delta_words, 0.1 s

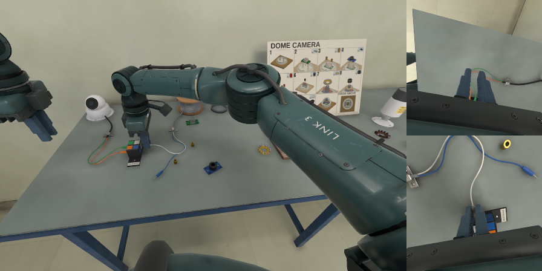R -186 368 399, -1 100 -1, 13 -1 -99, 6. L -404 271 331, -1 100 -1, -13 1 99, 14. Base. Head -14 40. Camera 400, 0 64 77, 100 0 0

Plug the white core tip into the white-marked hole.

R left 9 near 2 tipleft 1 close 6 L left 1 tipaway 0 B500500500 E501499
